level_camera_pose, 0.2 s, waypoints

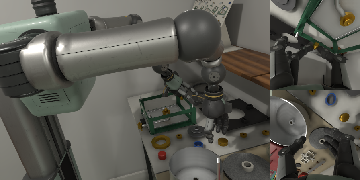R 208 493 660, -1 100 -1, 64 2 77, 49, tips 0 -35 145, 23 32 146, 0 33 146, -23 33 147. L 160 496 1019, 40 87 30, -69 7 72, 9, tips 0 16 144, 23 -78 145, 0 -11 146, -23 -78 145. Base. Camera 1448, -7 38 92, 99 17 0
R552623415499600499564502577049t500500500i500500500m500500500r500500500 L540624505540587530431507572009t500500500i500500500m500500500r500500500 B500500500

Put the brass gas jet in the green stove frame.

Rt500499500 L527626511537586534424507565000t500491497i500501501m500513495
